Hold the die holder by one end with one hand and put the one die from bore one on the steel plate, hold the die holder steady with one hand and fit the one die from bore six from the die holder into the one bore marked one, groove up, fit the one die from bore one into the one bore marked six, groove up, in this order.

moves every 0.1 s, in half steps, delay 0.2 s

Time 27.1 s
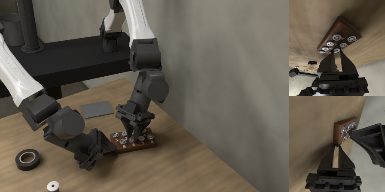C537 R493658395582557504555419522012 L503654402475585453585496448018

L499522506523498490500
hold
hold
R488542507503502510505 L500516507507500500512
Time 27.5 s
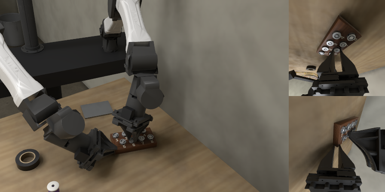C537 R493658395582557504555419522013 L503655402481591462585497448018

R500510503501500502500 L500512507
R492488499500500500500 L497482502502500499500
R479470496501500502515 L499450498496500498513
R468446497 L498424504
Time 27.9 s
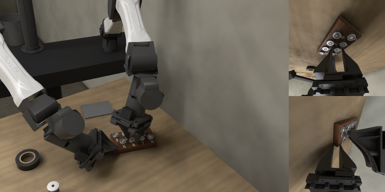C537 R493658395582556504554419521018 L502654402480591463585497448030

R455428491500500503533 L495402516496500498525
R453412481 L494394532496500498500
R453406478498500497521 L495398542496500498510
R462418484 L493422543
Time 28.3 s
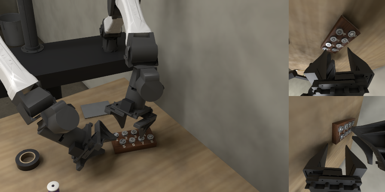C537 R487651394581558505556420521065 L502644405480591464585498448068

R471442492 L492450536
R482468499 L495478524
hold
L500494510
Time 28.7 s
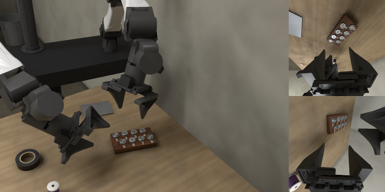C537 R483641392582557504555419522075 L501634410481590462585497448075

R494488502
hold
hold
hold
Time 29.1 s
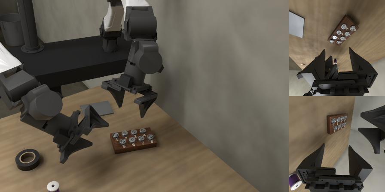C537 R483641392582557504555419521075 L501634411480591463586497448075

hold
hold
hold
hold
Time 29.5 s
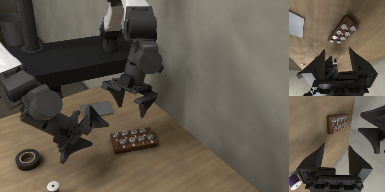C537 R483641392582557504555419521075 L501634411480591463586497448075

done
